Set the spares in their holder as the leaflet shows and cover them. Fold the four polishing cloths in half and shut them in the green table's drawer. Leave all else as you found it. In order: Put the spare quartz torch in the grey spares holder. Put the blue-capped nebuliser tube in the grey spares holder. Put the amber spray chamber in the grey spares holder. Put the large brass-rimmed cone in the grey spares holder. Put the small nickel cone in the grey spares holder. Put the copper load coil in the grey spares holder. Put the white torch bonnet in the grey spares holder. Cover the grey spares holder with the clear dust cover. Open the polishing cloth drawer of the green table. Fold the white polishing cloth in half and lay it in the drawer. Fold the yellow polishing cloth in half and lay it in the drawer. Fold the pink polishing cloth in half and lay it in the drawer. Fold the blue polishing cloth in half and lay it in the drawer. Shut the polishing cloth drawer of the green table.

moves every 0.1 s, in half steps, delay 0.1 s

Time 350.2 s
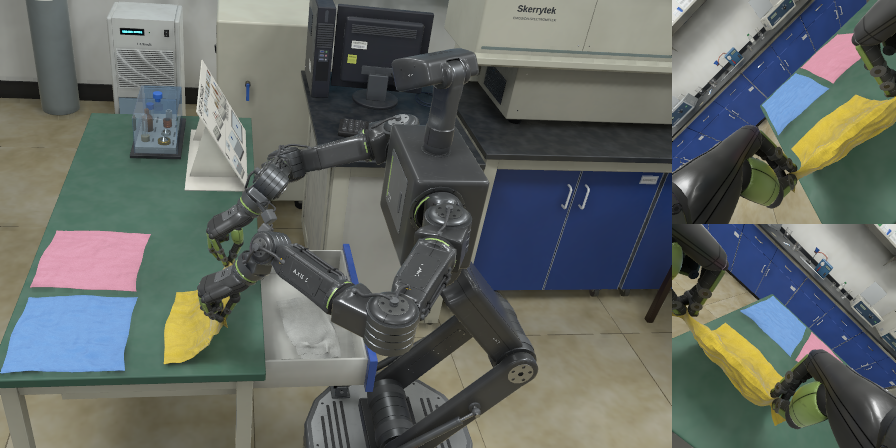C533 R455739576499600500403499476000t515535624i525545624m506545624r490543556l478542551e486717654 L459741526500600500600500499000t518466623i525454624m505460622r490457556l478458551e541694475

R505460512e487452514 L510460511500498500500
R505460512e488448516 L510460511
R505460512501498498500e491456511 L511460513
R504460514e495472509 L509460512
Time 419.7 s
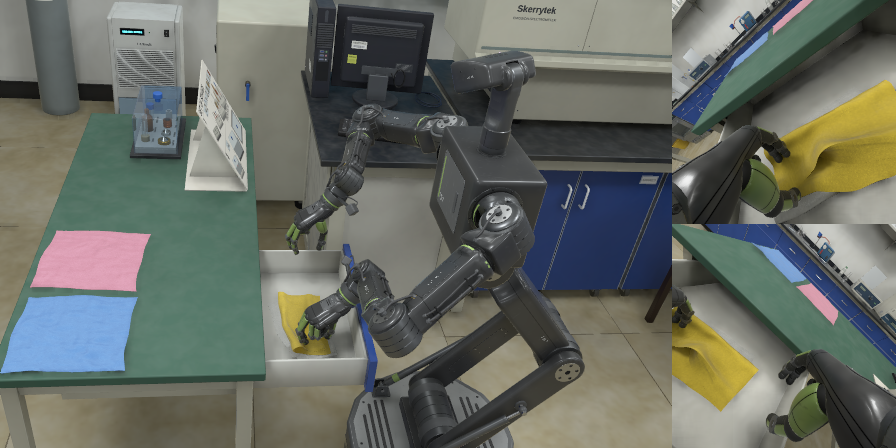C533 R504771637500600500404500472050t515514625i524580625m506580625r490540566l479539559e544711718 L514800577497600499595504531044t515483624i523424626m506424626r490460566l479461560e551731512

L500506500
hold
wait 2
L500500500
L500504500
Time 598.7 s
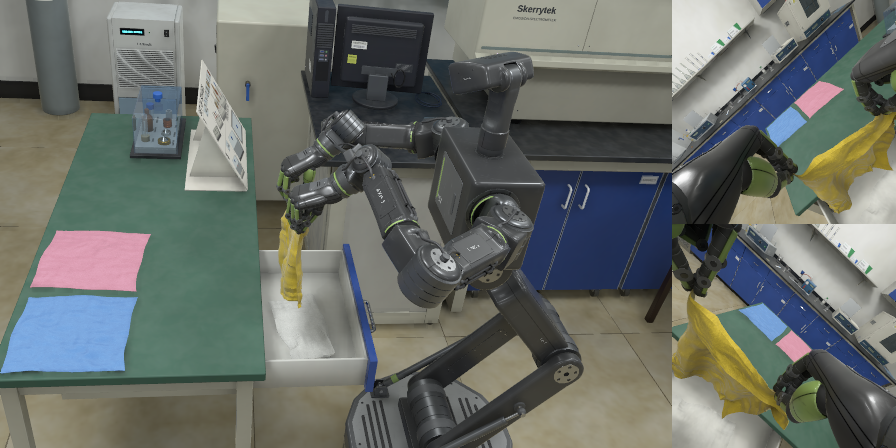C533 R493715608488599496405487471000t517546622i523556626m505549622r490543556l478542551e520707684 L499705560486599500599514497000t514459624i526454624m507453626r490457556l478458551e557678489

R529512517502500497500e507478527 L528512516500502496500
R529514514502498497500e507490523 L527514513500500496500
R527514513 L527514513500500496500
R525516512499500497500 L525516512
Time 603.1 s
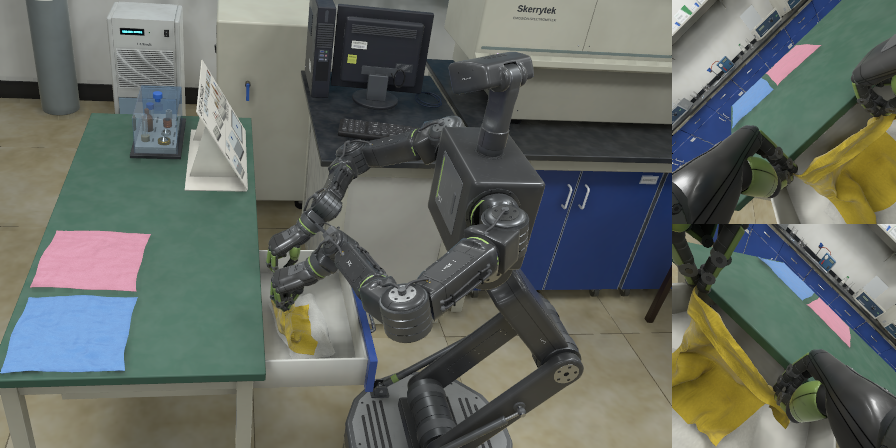C533 R487776612496600498404495471000t517546622i523556626m505549622r490543556l478542551e534730695 L493765564495600500600505497000t514458624i526454624m507453626r490457556l478458551e551704494

R503510495 L505512496e504506498
R514506496 L519510495
R521502496 L531508495
R527504497501500498500 L537508496501500498500
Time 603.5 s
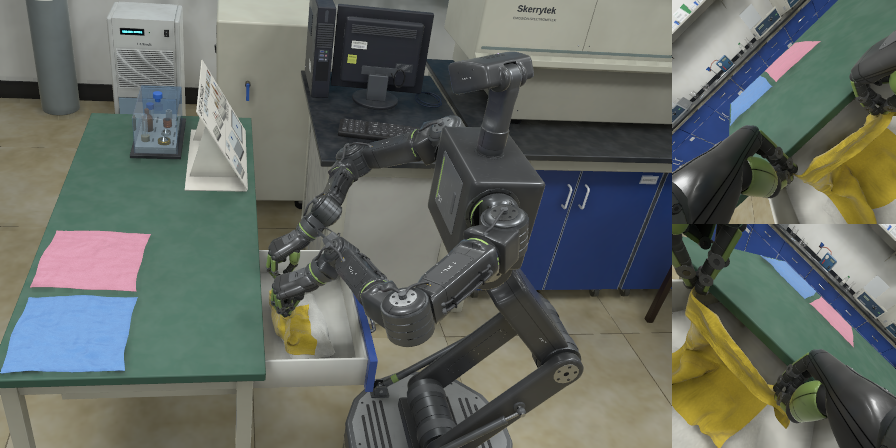C533 R489779611495600498405495471000t517546622i523556626m505549622r490543556l478542551e535732694 L495769563495600500600505497000t514458624i526454624m507453626r490457556l478458551e552706494

R530502497 L539508497
R528504496501500498500 L536510498499502497500
R524506498 L533512496
R522506499501500498500 L530514497499500497500
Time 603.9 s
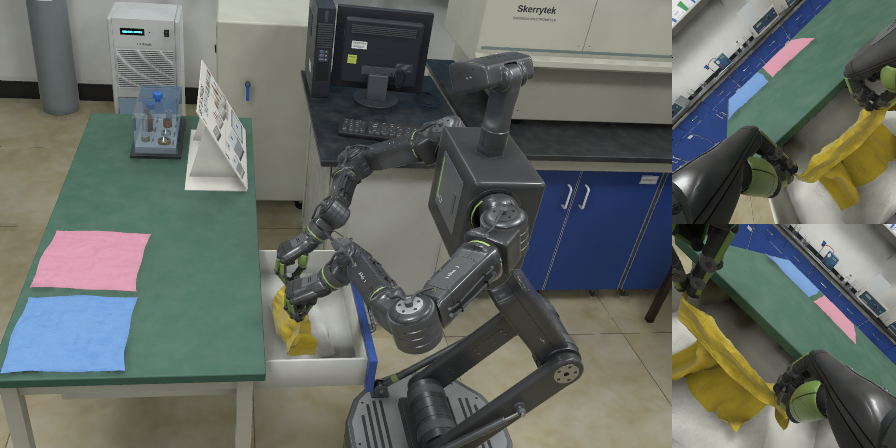C533 R494780611497600499404496471000t517546622i523556626m505549622r490543556l478542551e536734694 L503771563496600500600504496000t514458624i526454624m507453626r490457556l478458551e556708491

R520506498501500498500e498500499 L529516498
R520508498499500497500 L527518497499500497500
R519508499500500496500 L527518497499500497500
R519508499 L524518498e505506499
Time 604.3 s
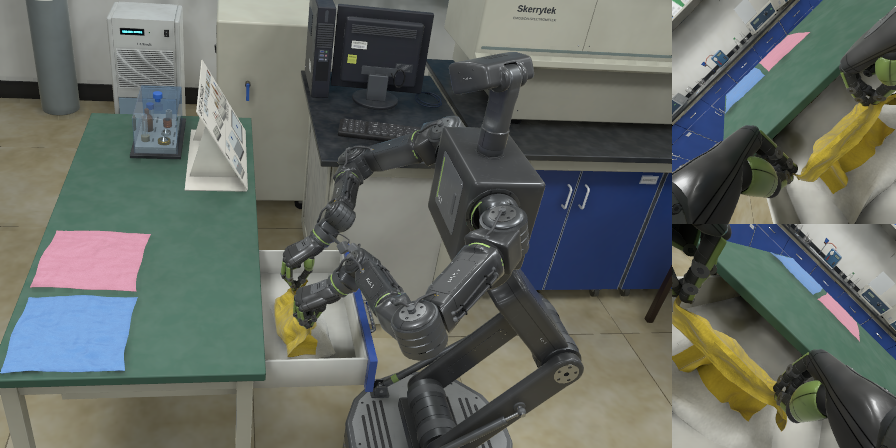C533 R499782610498600499404498471000t517546622i523556626m505549622r490543556l478542551e536734694 L508775562498600500600502496000t514458624i526454624m507453626r490457556l478458551e558710490

R517508498 L519518499501500498500e503502499
R512506500 L514512499e504506500
R509504501501500498500 L512508500e504508500
hold
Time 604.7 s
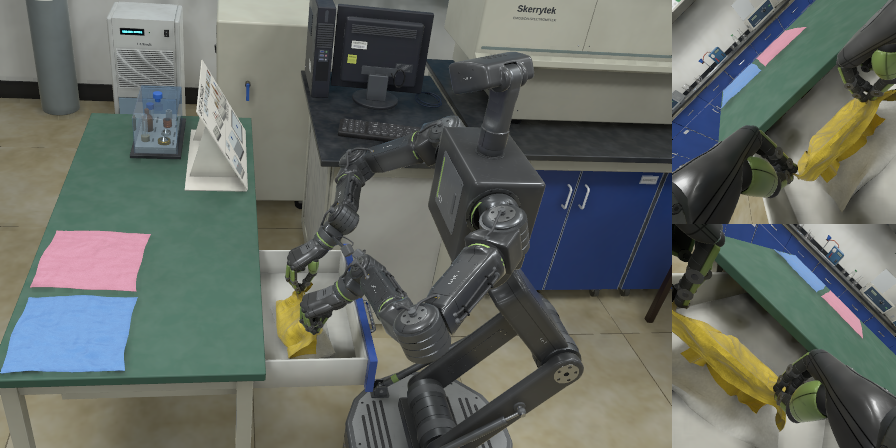C533 R501784610500600499404499471000t517546622i523556626m505549622r490543556l478542551e537736694 L512779561499600500600501497000t514458624i526454624m507453626r490457556l478458551e559711489

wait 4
R500498500
hold
hold
hold
R500492500 L500492500
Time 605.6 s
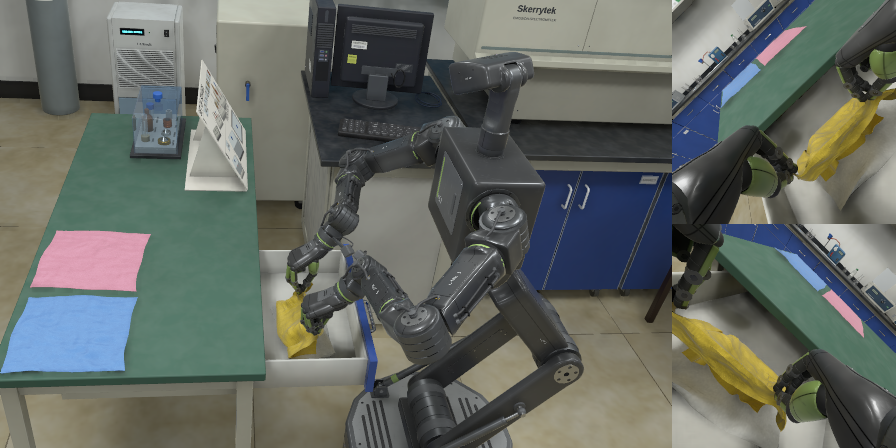C533 R502784610500600500404500471000t517546622i523556626m505549622r490543556l478542551e537736693 L513779561499600500600501496000t514458624i526454624m507453626r490457556l478458551e560712489

R498486499499500502500 L497484501
R497476498 L493472500
R496470500501500503500 L491464499
R493462500 L489456498499500502500
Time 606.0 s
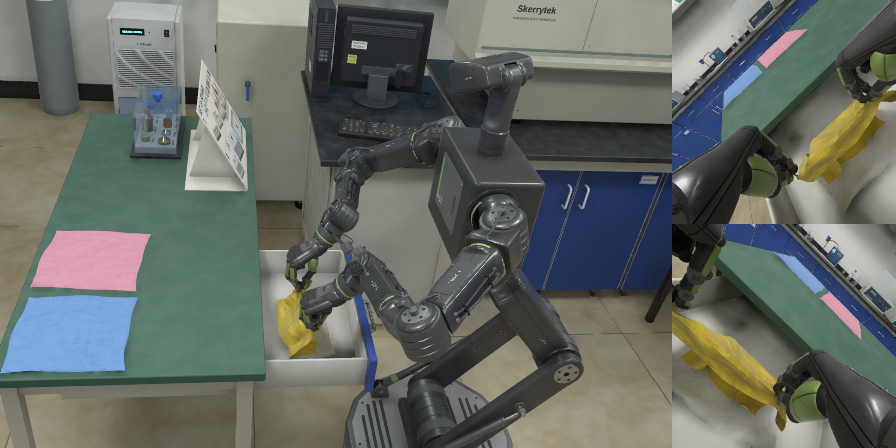C533 R501781609499600500404499471000t517546622i523556626m505549622r490543556l478542551e536735693 L511775562499600500600501496000t514458624i526454624m507453626r490457556l478458551e559710489

R493458500498498503500 L488454497
R493456500 L487450499499498502500
R494456499499500502500 L488450500499500502500e493472500
R492456498501500503500 L488450500501500503500e495466497
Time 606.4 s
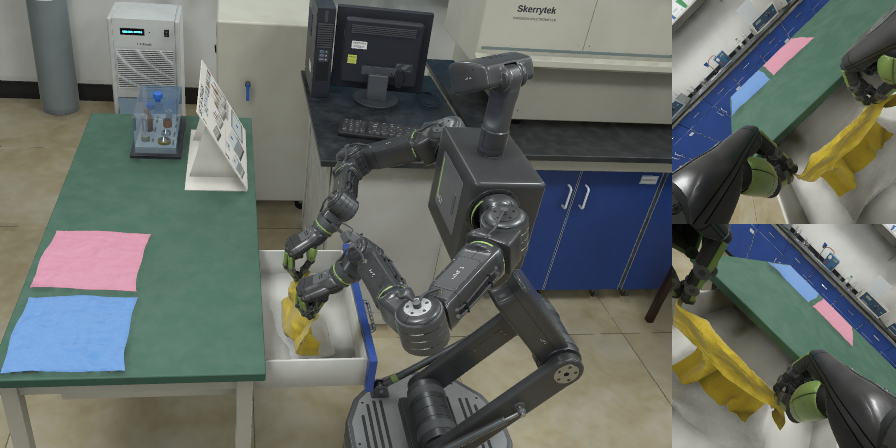C533 R499772609497600499405497470000t517546622i523556626m505549622r490543556l478542551e534732694 L508765561498600500600502497000t514458624i526454624m507453626r490457556l478458551e559706488

R492456498501500503500 L489450498501500503500e499470495
R494456499499500502500 L489452498
R496456500499500502500 L489450498499500502500
R493454500 L489448498
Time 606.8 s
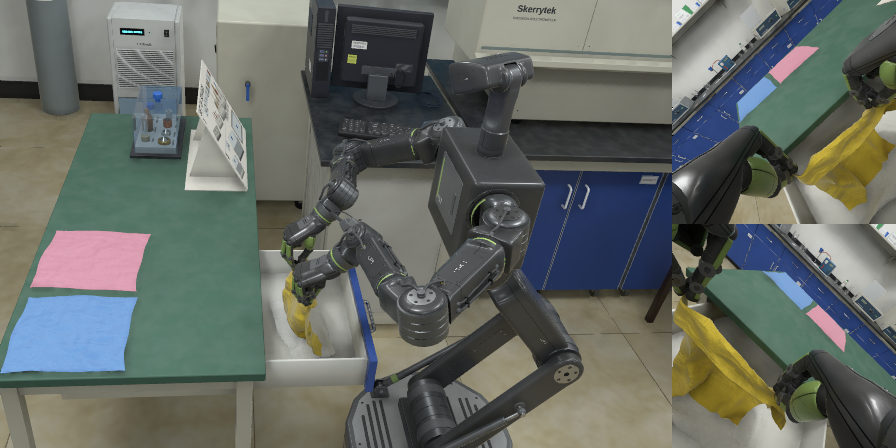C533 R497763609496600499405496470000t517546622i523556626m505549622r490543556l478542551e531729693 L505755561497600500600503497000t514458624i526454624m507453626r490457556l478458551e558699488

R494454499499500502500e484474495 L491450499499500502500
R494454499 L491450499
R496454500 L491450499501500503500
R494452499499500502500 L491450499
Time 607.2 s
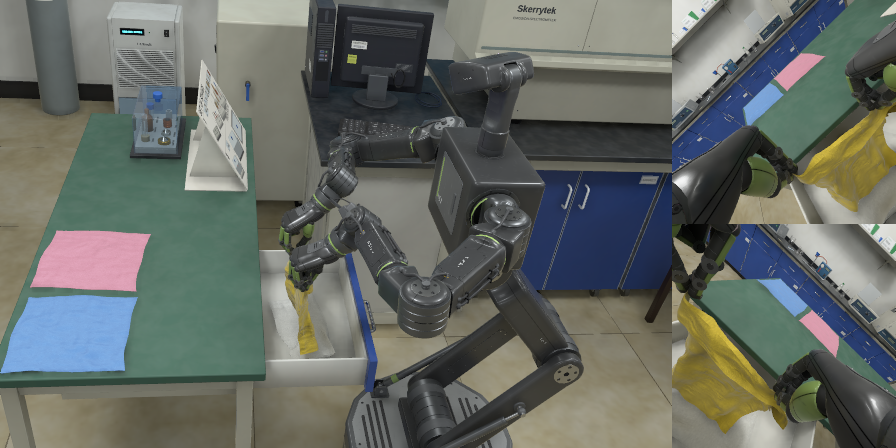C533 R496753608495600498405495470000t517546622i523556626m505549622r490543556l478542551e528724692 L503744561495600500600505497000t514458624i526454624m507453626r490457556l478458551e557694488

R494452499 L489450498499500502500
R494454499 L488450500499500502500
R492454498501500503500 L488450500e497470505
R491450499e486474492 L489448498499500502500
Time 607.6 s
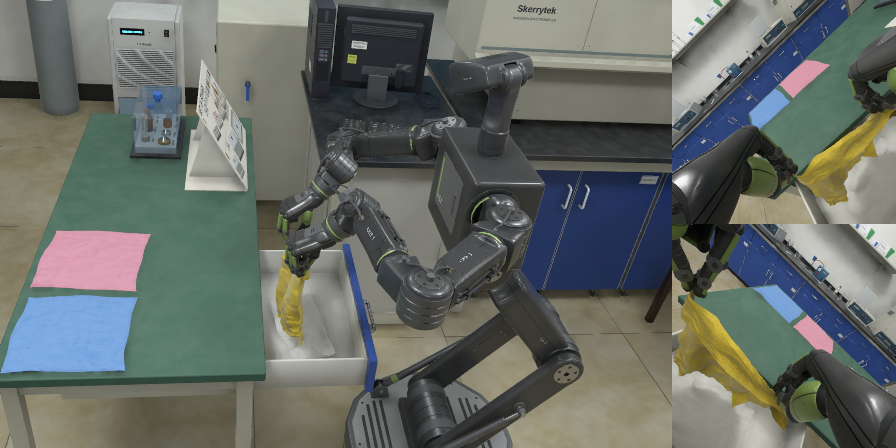C533 R494743608494600498405493470000t517546622i523556626m505549622r490543556l478542551e526719690 L500733560494600500600506497000t514458624i526454624m507453626r490457556l478458551e557690488

R491448499e488468493 L489446498
R489440498499500502500e487466490 L487440499501500503500
R490444497499500502500e486474487 L488444497
R489440496e485466489 L488440497501500503500
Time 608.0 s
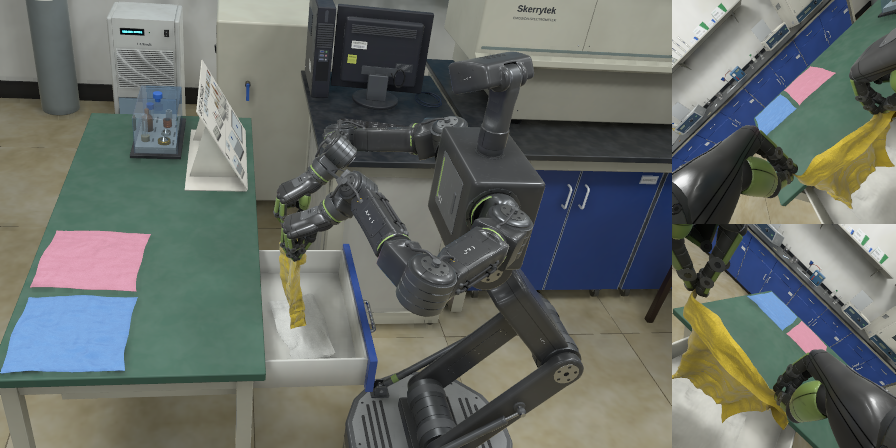C533 R491732608492600498405492470000t517546622i523556626m505549622r490543556l478542551e523713688 L497722560493600500600507497000t514458624i526454624m507453626r490457556l478458551e557682489

R488440497499500502500e486466487 L488440497
R488444497 L486444496499500502500
R486450496499500502500 L484450495499500502500
R483458497 L481460496501500503500
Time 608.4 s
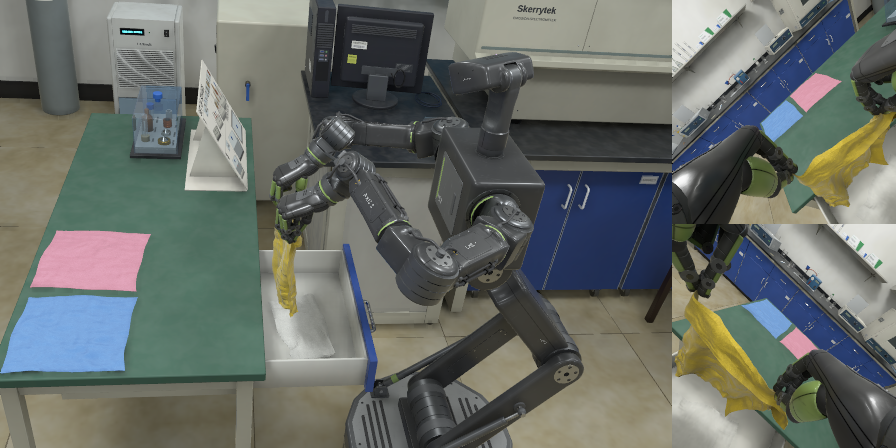C533 R489720606491600497405491470000t517546622i523556626m505549622r490543556l478542551e520707685 L493710559492600500600508497000t514458624i526454624m507453626r490457556l478458551e556677490

R481468496501500503500 L481470496
R478482494500500504500 L477480496499500502500
R474490494 L472488493498500503500
R465494493498500503500 L464494490500500504500
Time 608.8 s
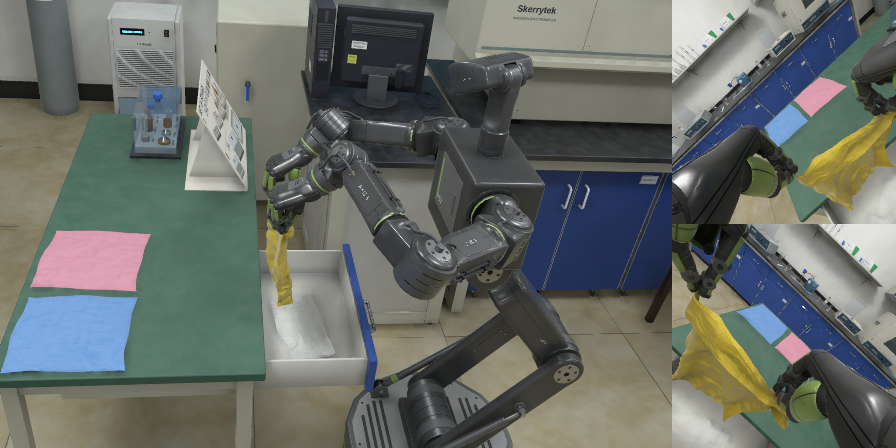C533 R484714605489599497405489470000t517546622i523556626m505549622r490543556l478542551e518703683 L488704558490600500599510497000t514458624i526454624m507453626r490457556l478458551e555675492

R457494491 L457496491
R453496489 L450496490501500503500
R449498489500500504500 L449496489
R449498489 L450496487500500504500
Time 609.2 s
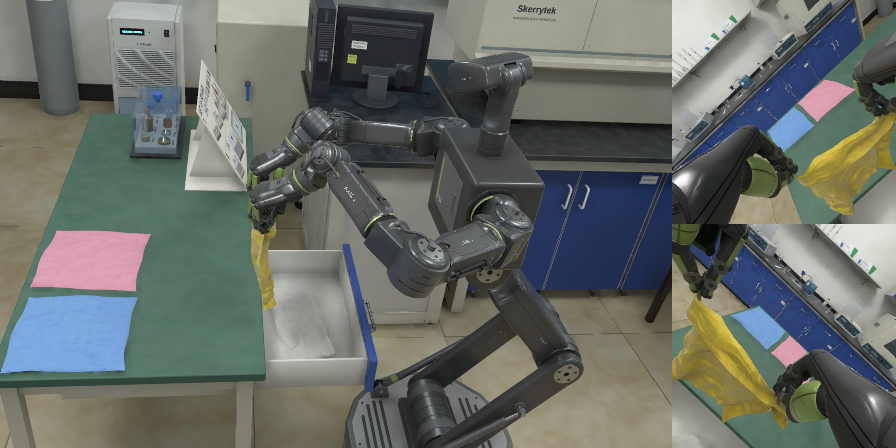C533 R475713603489599496405488470000t517546622i523556626m505549622r490543556l478542551e517702680 L479704556489599500599511497000t514458624i526454624m507453626r490457556l478458551e553676494

R450498490498500503500 L450496490
R452498491498500503500 L453498489
R455498490 L455498490500500504500
R455498490500500504500 L455498490
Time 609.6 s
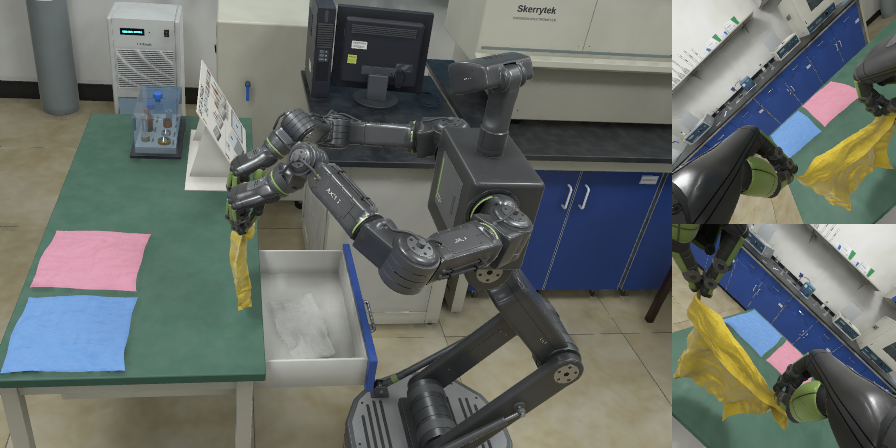C533 R463713601487599496406486470000t517546622i523556626m505549622r490543556l478542551e516702676 L468704553487599500599513497000t514458624i526454624m507453626r490457556l478458551e549677497

R455498490 L454500492
R454500492498502503500e496492479 L455500490501500503500
R454502492498500503500e496490479 L457500491
R460500493 L460500493500500504500
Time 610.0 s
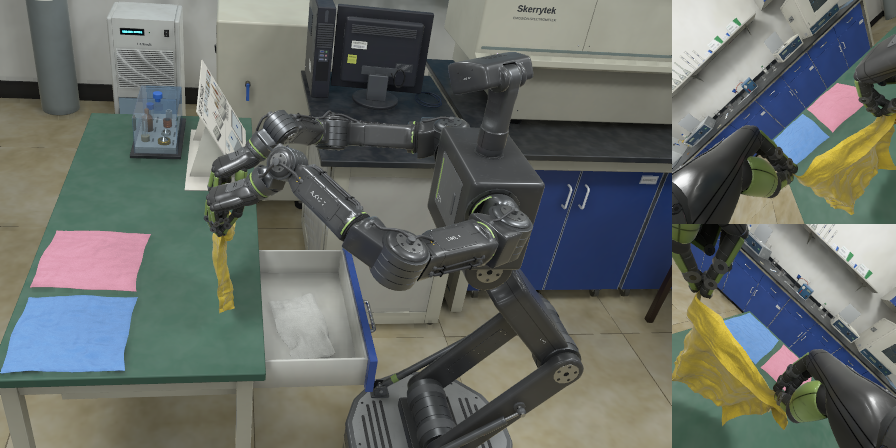C533 R451713598485599495406484471000t517546622i523556626m505549622r490543556l478542551e515700671 L456704550485599501599515497000t514459624i526454624m507453626r490457556l478458551e545678501

R467500493 L466502494
R475500495498500503500 L475500495
R483500497 L483498497
hold
